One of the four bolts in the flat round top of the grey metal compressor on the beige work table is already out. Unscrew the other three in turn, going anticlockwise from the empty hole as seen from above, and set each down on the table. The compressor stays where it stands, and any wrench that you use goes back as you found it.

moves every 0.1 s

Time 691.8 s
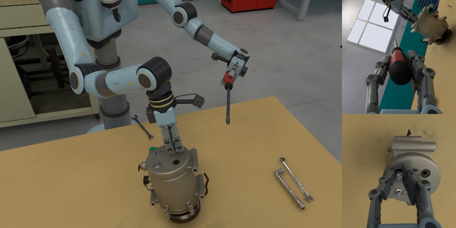C541 R503646384525595483501482402014e433627439 L553642463463486408473596496030e515622561

R499499501497487502500
R499500501491465506500
R499500500487448509500
R499499500485441510500
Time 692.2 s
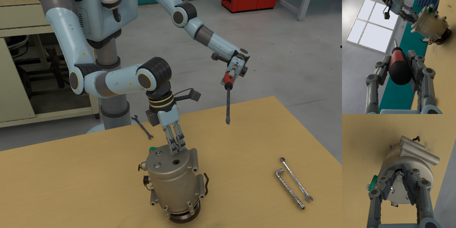C541 R503646385525595483540474412014e433627439 L553642463463486408473596496030e515622561

R499499500485440510500
R499499500484439510500
R499499500484439510500
R500499500484439510500
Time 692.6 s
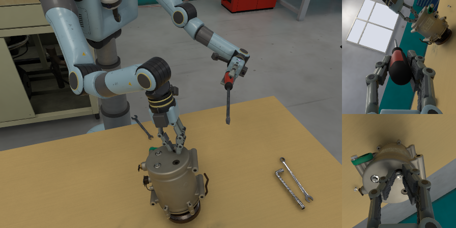C541 R503646384525595483593471478014e432627439 L553642463463486408473596496030e515622561

R500499500485439511500
R500499500485440511500
R500499500484440510500
R500499500484439510500
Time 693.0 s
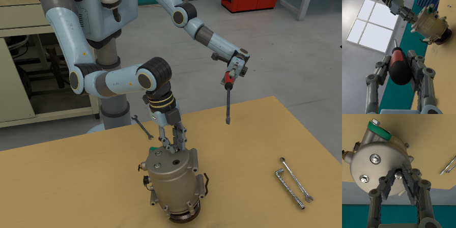C541 R503646384525595483573492567014e433627439 L553642463463486408473596496030e515622561

R500499500484439510500
R500499501485439510500
R500499501485439510500
R500499500484440510500
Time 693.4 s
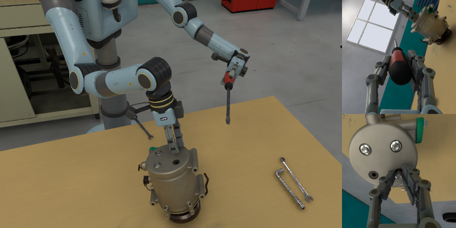C541 R503646384525595484509514599014e433627439 L553642463463486408473596496030e515622561

R500499500484440510500
R500499501484439510500
R500499501485439510500
R500499501485439510500
